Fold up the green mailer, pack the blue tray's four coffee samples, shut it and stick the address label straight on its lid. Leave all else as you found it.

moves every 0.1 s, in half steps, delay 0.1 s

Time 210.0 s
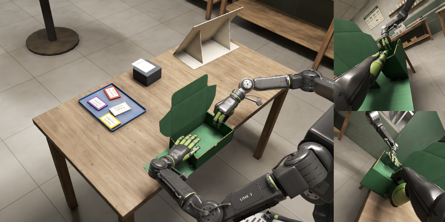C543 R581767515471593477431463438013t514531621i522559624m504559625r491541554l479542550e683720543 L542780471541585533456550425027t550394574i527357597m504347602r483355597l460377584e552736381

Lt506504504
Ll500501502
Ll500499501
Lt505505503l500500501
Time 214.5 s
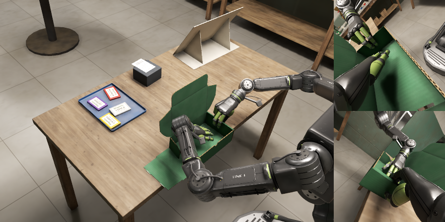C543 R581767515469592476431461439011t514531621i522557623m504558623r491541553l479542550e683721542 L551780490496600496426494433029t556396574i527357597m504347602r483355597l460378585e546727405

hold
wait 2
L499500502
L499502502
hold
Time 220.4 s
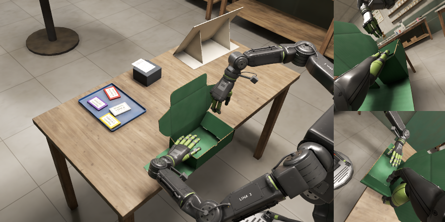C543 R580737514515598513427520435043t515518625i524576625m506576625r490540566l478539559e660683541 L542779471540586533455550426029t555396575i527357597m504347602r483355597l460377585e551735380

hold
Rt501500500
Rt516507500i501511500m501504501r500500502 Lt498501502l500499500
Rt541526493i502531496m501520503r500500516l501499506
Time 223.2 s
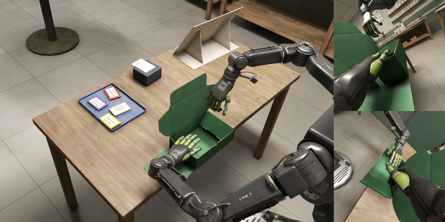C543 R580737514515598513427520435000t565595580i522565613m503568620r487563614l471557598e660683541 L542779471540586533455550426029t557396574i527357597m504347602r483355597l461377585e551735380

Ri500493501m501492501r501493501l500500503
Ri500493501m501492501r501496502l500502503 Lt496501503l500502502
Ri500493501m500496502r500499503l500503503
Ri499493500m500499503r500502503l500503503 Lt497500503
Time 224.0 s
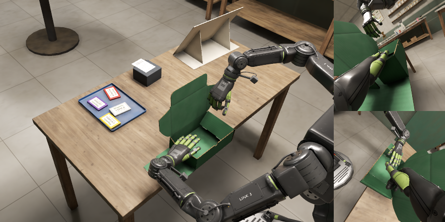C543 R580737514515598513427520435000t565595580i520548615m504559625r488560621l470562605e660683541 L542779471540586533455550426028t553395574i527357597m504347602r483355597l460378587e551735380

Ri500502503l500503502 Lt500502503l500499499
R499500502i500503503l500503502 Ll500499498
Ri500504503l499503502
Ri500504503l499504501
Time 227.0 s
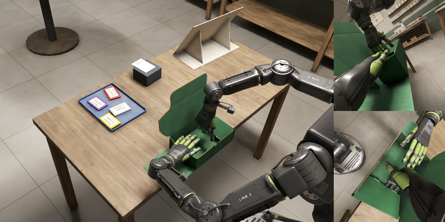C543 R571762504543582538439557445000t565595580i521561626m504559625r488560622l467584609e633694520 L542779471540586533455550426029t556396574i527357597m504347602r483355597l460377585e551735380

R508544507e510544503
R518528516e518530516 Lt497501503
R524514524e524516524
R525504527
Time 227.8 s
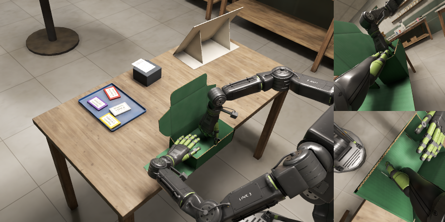C543 R577772510542582538439557445000t565595580i521561626m504559625r488560622l467584609e639704525 L542779471540586533455550426029t555396574i527357597m504347602r483355597l461377585e551735381

Lt499501503
Ll499500499
R499490502 Ll500500499
R499472502 Lt499501503
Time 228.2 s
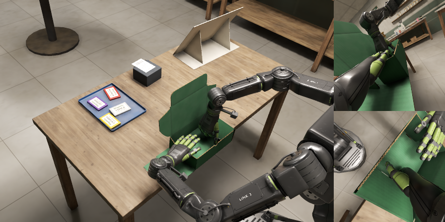C543 R577772510542582538439557445000t565595580i521561626m504559625r488560622l467584609e639704525 L542779471540586533455550426029t556396574i527357597m504347602r483355597l460377585e551735380

R501460503 Lt497501503l500500501
R503456505i499499499 Ll500501502
R506454508i499496498
R510450514i499494497 Lt498501503l501500500
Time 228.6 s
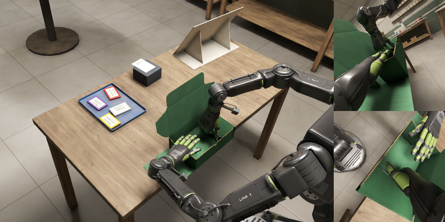C543 R577765509542582538439557445000t565595580i521564626m504559625r487561622l467584609e639701526 L541779470540585533455550426030t558397574i527357597m504347602r483355597l460377585e551735380

R517452520i499492497r500499499 Lt499501502
R521454519497500503500i500497500 Lt499501502
R524460522494500505500i500502502e531478529
R527468527494500505500i501504502r500500501e538482531
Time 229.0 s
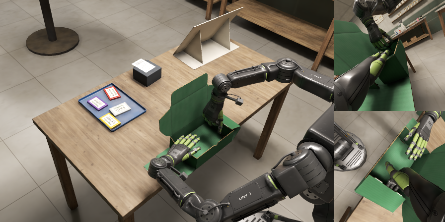C543 R580755513541583538438556444000t565595580i520557623m504559625r488560621l467584609e643696531 L542779471540586533455550426029t555396574i527357597m504347602r483355597l461377585e551735381

R532478531494500506500e546492533 Lt499501502l499500500
R538492533494500506500e550500535 Le504514499
R531496529 Ll499500500
Lt499501502l499500499
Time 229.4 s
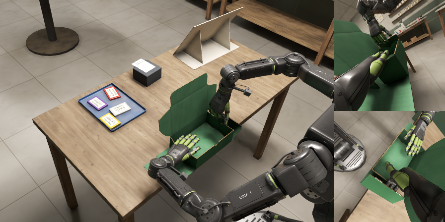C543 R586750519537587534436550442000t565595580i521560625m504559625r488560622l467584609e653694538 L542779471540586533455550426028t553395574i527357597m504347602r483355597l460376584e551734381

R501496503498500499500
Rm499500500 Lt500501502l500501500
Ll501502501
hold
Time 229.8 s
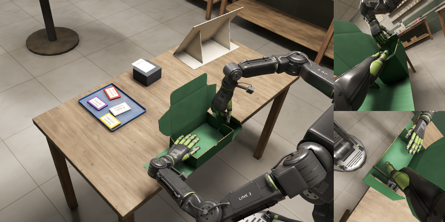C543 R588750521537587533436549441000t565595580i521560625m504560625r488560622l467584609e655694539 L542779471540586533455549426028t553395574i527357597m504347602r483355597l459376584e551735381

R508506507499502502500 Lt501502502l501502502
R523520520496502505500 Ll500500501
R536530532493502508500 Ll500500501
R542532538491502510500m501500500 Lt503502502
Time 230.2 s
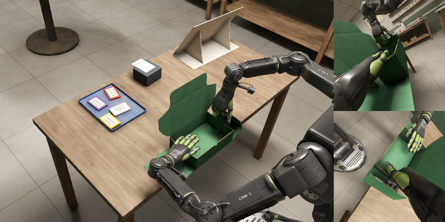C543 R590752522536588532435548441000t565595580i521560625m503560625r488560622l467584609e659695541 L542779471540586533455549426028t553395574i527357597m504347602r483355597l461378585e551735381

R544532539490500512500 Lt504502502l500501502
R543536537490500512500m501499500
R540538533488500511500 Lt500501502
R538536533488500513500 Lt499501502l499499499
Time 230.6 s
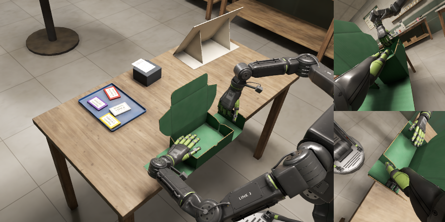C543 R599760530528593525431538439000t565595580i521561625m504560625r488560622l467584609e673701546 L542779471540586533455549426029t557396573i527357597m504347602r483355597l461378586e551735381

R534538532487500515500m500498499
R531540529487500515500m499498499 Lt499502502
R513518512m499498499e525508501 Ll499499499
R484476484504500495500m498498499e477480501 Lt501502503
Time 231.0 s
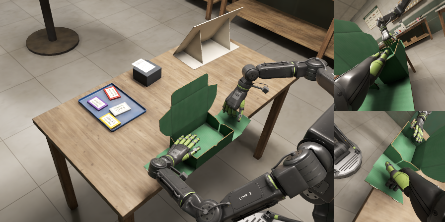C543 R606768536518597516427524435000t565595580i521561625m504559625r488560622l467584609e686708547 L542779471540586533455549426028t554395573i527357597m504347602r483355597l460377585e551735381

R458444462511500487500m499500500e440466498 Lt504503503
R447436454513500485500m500502501e423462493 Ll500502502
R449434455510500488500m501502501e426460489 Lt501502502
R452426458507500492500
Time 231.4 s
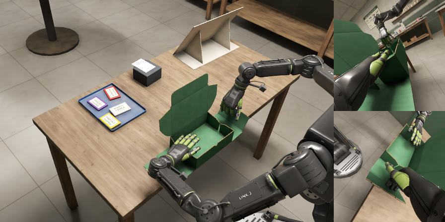C543 R600760531524595521429532437000t565595580i521561625m503558625r488560622l467584609e677702547 L542779471540586533455550426029t555396574i527357597m504347602r483355597l460377585e551735381

R459420464504500495500 Ll500500499
R464414468 Lt501501502
R474430475 Lt501501502
R487464488 Lt499501502l500501501
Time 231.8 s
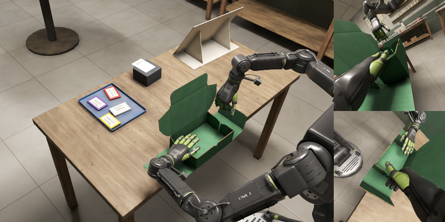C543 R591743523528593524431537438000t565595580i521561625m504559625r488560622l467584609e665693544 L542779471540586533455549425029t554396574i527357597m504347602r483355597l460378585e551735381

Lt497500502l500500501
hold
hold
Ll500500499
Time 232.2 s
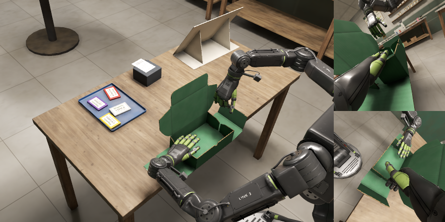C543 R590738522528593524431537438000t565595580i521561625m504559625r488560622l467584609e663691543 L542780471540586533455549426028t552395574i527357597m504347602r483355597l460377585e551735381

Rt502498501i500503500m500501500 Ll500500499
Rt511480513i501513503m500508502r500497497l500498500
Rt507449532i502528503m501523503r502483483l503482499 Lt499501502
Rt480422541i502533500m502534502r502479464l508461485 Ll500499499
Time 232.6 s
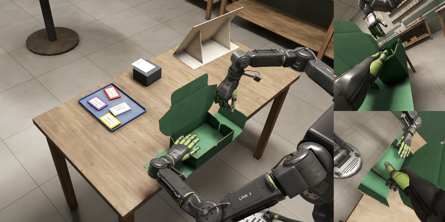C543 R590739522528593524431537438000t568590583i521565626m504562626r488559621l467584609e663691543 L542780471540586533455549426028t552395573i527357597m504347602r483355597l460377584e551735381

Rt443416530i502530496m502533499r501486454l511458461
Ri501518496m502525497r500498468l505475457
Rt469469499r501503483l505496470
Rt488488497r500501493l503503487
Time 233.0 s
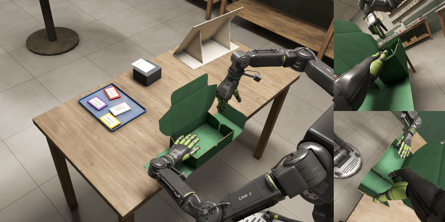C543 R590739522528593524431537438088t528499626i524603625m506601627r490539573l476536573e663691543 L542780471540586533455549426027t551394573i527357597m504347602r483355597l460376583e551735381

Rt495495498l501502495
R507500504496502507500t496511501i500488501m500488500r500500498 Ll500500501
R519504512485504521500t498516501
R529508522476504528500t499515501i500488500m500489500 Ll500501502
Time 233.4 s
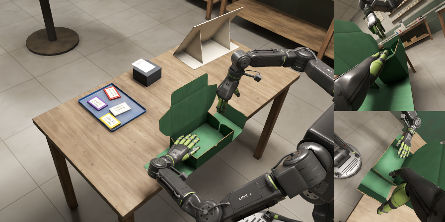C543 R590739522526594523430535438096t516491624i524602625m507604626r490540566l478539560e664692544 L542780471540586533455549426027t552395573i527357597m504347602r483355597l460376583e551735381

R533508523473504531500t500511500i500490500m500489500 Ll500502503
R531510522473504531500t500513500i500489500m500488500e592538514 Lt499501503
R529510520473504531500t500512500i500489500m500488500e588536507 Ll500503504
R529510520473504531500t500504500i500490500m500489500 Ll500501501
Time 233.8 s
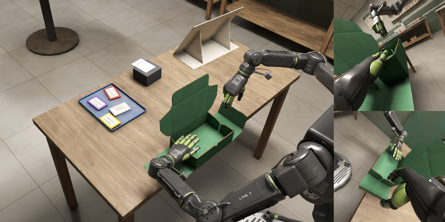C543 R596741526504600504423506436062t515510625i524585626m506587626r490540566l478540560e683700548 L542779471540586533455549426027t552395573i527357597m504347602r483355597l460377585e551735381

R529512522474504530500t500502500i500495500m500495500
R529516520473504531500t500498500i500499500m500499500 Ll500499498
R526518517473504531500t501509499i499496499m500496499r500500499l501500499 Lt499502502
R528528519476504530500t500503500i500499500m500498500r501500500
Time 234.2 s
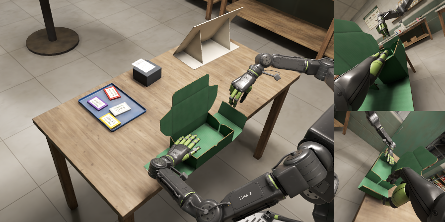C543 R602743529480597485424475440047t515515625i524577626m506578626r490540566l478540560e700709547 L542779471540586533455550426028t552395574i527357597m504347602r483355597l460378586e551734381

R528542519478504529500t501511498i500494499m500493498r500500499l501500499 Lt499501502
R528554517479502527500t500498500i500501500m500501500r500500501
R527560515479502527500
R525562514479502527500m500503501l500500501e520552471
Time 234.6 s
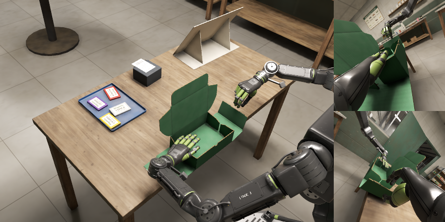C543 R607751533459586470431449449035t516523624i524573625m506573624r490540565l479540559e712720542 L542779471540586533455549426028t551395574i527357597m504347602r483355597l460377585e551734381

R521560513481504528500e512554468
R513552506484502524500e499560464
R498542493486500517500e488558465
R485526483490500512500e480550471
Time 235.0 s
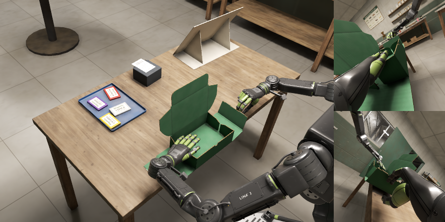C543 R611762536442571459442429459043t515518624i523576625m506576625r490540566l479539560e714732534 L542779471540586533455549426028t551395574i527357597m504347602r483355597l460377585e551735381

R476516478493500508500e479540474
R469502473493500508500e480526483
R463484470493500508500e481518488
R460472468496500505500e479520487
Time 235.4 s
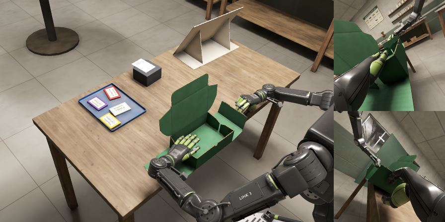C543 R608766532437564455448423464043t515518624i523576625m506576625r490540566l479539560e710741529 L542779471540586533455549426028t551395574i527357597m504347602r483355597l460377585e551735381

R458470468499498502500
R456470467503496497500
R453470470507496490500
R451476470511494487500
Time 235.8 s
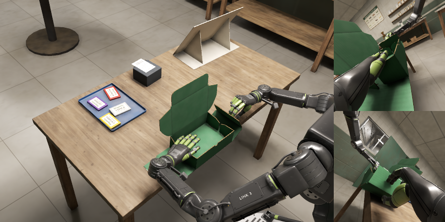C543 R598760524437562453450421464043t515518624i523575625m506576625r490540566l479539560e705743528 L542779471540586533455549426027t551395574i527357597m504347602r483355597l460377585e551735381

R453482470510494488500i501501500
R455490469507494490500
R455498469507494492500
R458504472506496494500
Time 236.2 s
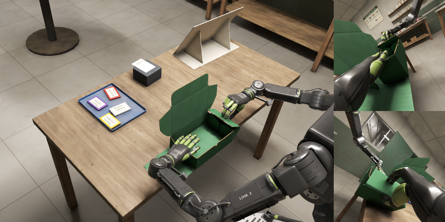C543 R589757518445570455445429457044t515517624i524576625m506576625r490540566l479539560e697740532 L542779471540586533455549426027t551395574i527357597m504347602r483355597l460377585e551735381

R464512476506498494500t500501500i499499500e467494504 Ll499500501
R472518481506498494500
R483520488504498495500
R490518493503500497500t500502500 Ll500502502
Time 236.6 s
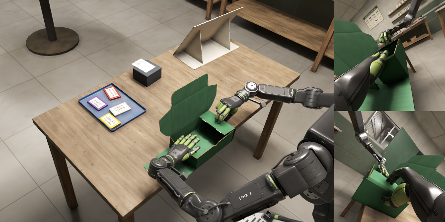C543 R581759513450575457443434452045t515517624i524576625m506576625r490540566l479539560e689739533 L542779471540586533455549426027t551395574i527357597m504347602r483355597l460377585e551735381

R495510496 Ll501503503
Rm500499500 Ll501502502
Rt500503500 Ll500499499
Ri501500500 Ll500498498
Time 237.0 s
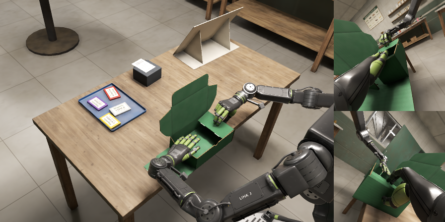C543 R581761512451576458442435451045t515517624i523576625m506576625r490540566l479539560e688739532 L542779471540586533455549426027t551395574i527357597m504347602r483355597l460380588e551735381

R495502496504500493500t500508499i500497500m500496499r500500499l500500499 Ll500498498
R493502496514498483500r500500498l500500498 Ll500498498
R493502496520496477500r500500497 Ll499498498
R493502496523496474500l500500498
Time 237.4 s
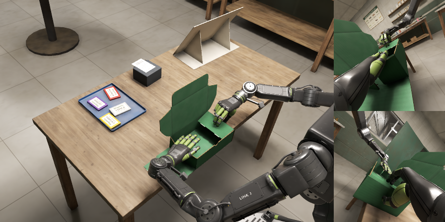C543 R580761512456581461438441448042t515518624i524574625m506575625r490540566l479540559e687736534 L542779471540586533455549426027t551395574i527357597m504347602r483355597l460377585e551735381

R493506496523498474500t500507499i500498500m500497500
R495512496520500477500i500497499r500501499
R496514499519500479500t500506499e476462516
R496516499519500479500i500497500m500498500 Ll500500499
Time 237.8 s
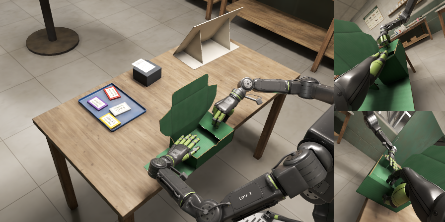C543 R580763512472593475430462439036t515521624i523572625m506572625r490540563l478540557e682728539 L542779471540586533455550426028t551395574i527357597m504347602r483355597l460376584e551735381

R496514501516500484500t500504500m500498500
R498510499m500498500 Ll500500499
Rt500505500i500497500m500497500
Rt500507499i500496499m500496499r500500499 Ll500499497
